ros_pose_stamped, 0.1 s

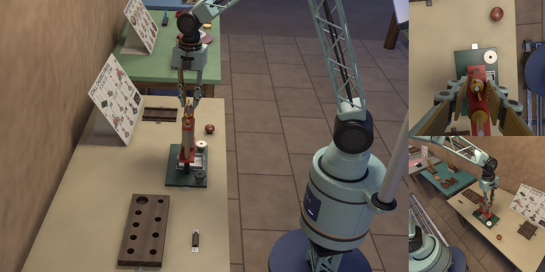R 584 -331 285, 0 0 -100, -88 48 0, 36. Base. Camera 932 1166 1185, -22 -79 -57, -97 24 4
pose: {position: {x: 0.5838, y: -0.3312, z: 0.2853}, orientation: {x: 0.512, y: -0.859, z: 0.000, w: 0.002}}
gripper: {position: 0.0357}
base: {forward: 0.0000, left: 0.0000, turn_left: 0.000}

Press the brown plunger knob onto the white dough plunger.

pose: {position: {x: 0.5840, y: -0.3314, z: 0.2850}, orientation: {x: 0.510, y: -0.860, z: 0.000, w: 0.002}}
base: {forward: 0.0001, left: 0.0001, turn_left: 0.000}
